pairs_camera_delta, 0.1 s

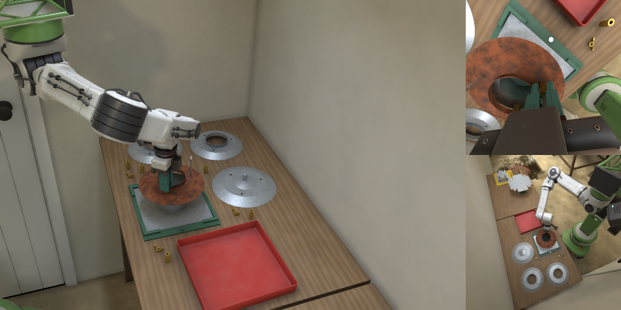R -205 93 1417, -6 81 58, -33 53 -78, 13. Base. Camera 1044, 6 -81 -58

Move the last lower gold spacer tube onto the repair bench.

position x=+1 y=-8 z=-7 grip=-4 | base forward=+0 left=+0 turn_left=+0.0
